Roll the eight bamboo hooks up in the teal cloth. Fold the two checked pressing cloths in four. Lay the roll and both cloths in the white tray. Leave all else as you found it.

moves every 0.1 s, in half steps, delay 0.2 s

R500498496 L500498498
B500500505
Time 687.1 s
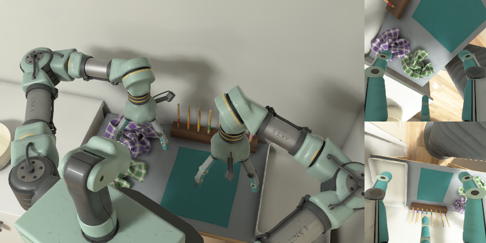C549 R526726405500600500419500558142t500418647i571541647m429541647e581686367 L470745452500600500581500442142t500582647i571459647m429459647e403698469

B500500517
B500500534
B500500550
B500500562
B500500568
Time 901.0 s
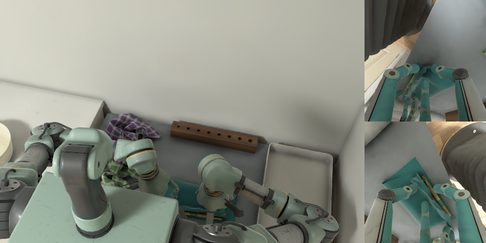C549 R521792414502600507404504472040t500472646i524514646m476514647e579745374 L484791421522597495429519568029t500523647i519488646m480488647e404742442

R498504498494500502500 L500508498
hold
hold
hold
Rt500502500i497498499m503498499 Lt500498499i498502499m503502499
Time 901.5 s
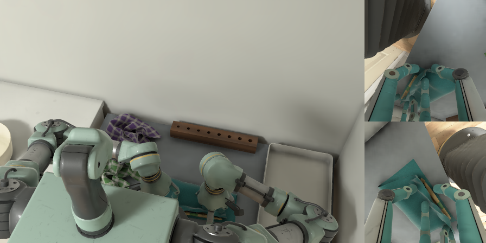C549 R521793414501600503404501472040t500472646i524514646m476514647e579745375 L484793421519598496429517568029t500523647i519488646m480488647e406741443

Rt500510497i487492495m514492495 Lt500493497i493505497m508505496
Rt500502500i497498499m504498499 Lt500497499i498502499m503502499
Rt500510496i487493495m513493494 Lt500494498i493504497m507504497
Rt500499502i502502503m497502503 Lt500502501i502499501m498499501
Rt500503500i497499500m503498500 Lt500495498i492504497m508505497
Rt500508497i490494495m510494495 Lt500502502i503498503m497498503
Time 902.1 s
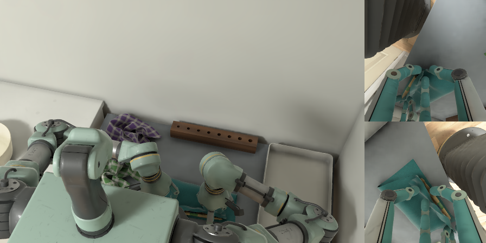C549 R521793414501600503404501472018t500481644i514508643m487508643e579745375 L484793421519598496429517568016t500517645i514492644m487492644e406741443

Rt500511495m513492493 Lt500497499i496502499m504502499
Rt500505499i494496498m506496498 Lt500491496i489507494m511507494
Rt500499502i502501503m498501503 Lt500488494i485509491m515509491
Rt500500501i499500501m501500501 Lt500488495i486508491m514508491
Rt500501501i499500501m501500501 Lt500492497i489505494m511505494
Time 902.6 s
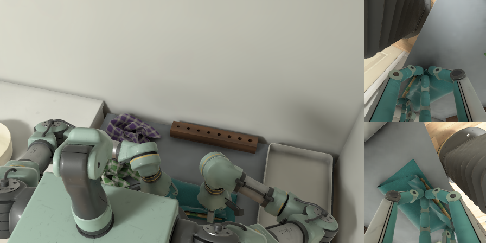C549 R521793414501600503404502472003t500488642i507503641m494503641e579745375 L484793421519598496429517568003t500511643i508496642m493497642e406741443

Rt500505498i494497497m506497497 Lt500486493i481510487m519510487
Rt500506498i493496496m507497496 Lt500484491i479511485m521511484
Rt500512495i486492491m514492491 Lt500483489i477512482m523512482
Rt500514492i482490487m518490487 Lt500482489i477512482
Rt500516490i479489484m521489483 Lm523512481
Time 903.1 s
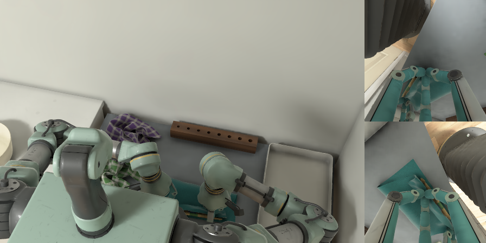C549 R521793414501600503404502472000t500491643i506503642m495502642e579745375 L484793421519598496429517568000t500509643i508497642m493497642e406741443

Rt500517489i478489483m522488482
Rm523488482 Li476513482
hold
Ri478489482 Lm524513481
Rt500517489
Rm523488481
Li476513481
Lt500482489
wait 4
